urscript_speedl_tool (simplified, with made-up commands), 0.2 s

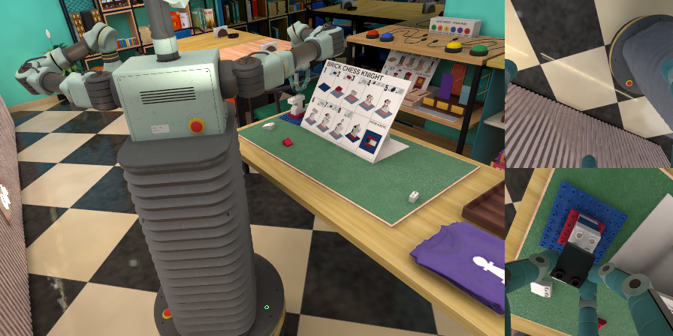R 158 548 1527, 0 100 -1, 58 -1 -81, 17, tips 0 -40 146, 5 2 146, -5 2 146. L -555 449 1329, 0 100 0, 100 0 0, 142, tips 0 82 147, 71 -41 147, -71 -41 147. Base. Camera 702, -5 52 85, 100 10 0

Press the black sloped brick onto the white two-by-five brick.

right: speedl(in_tool([0.019, 0.003, 0.041, 0.00, 0.00, -0.01]), a=5)
right: rq_move(194)
right: set_thumb([0.000, 0.000, 0.000])
right: set_index([0.000, 0.000, 0.000])
right: set_middle([0.000, 0.000, 0.000])
left: speedl(in_tool([0.000, 0.002, 0.000, 0.00, 0.00, 0.00]), a=5)
left: rq_move(0)
left: set_thumb([0.000, 0.000, 0.000])
left: set_index([0.000, 0.000, 0.000])
left: set_middle([0.000, 0.000, 0.000])
set_base([0.000, 0.000, 0.00])
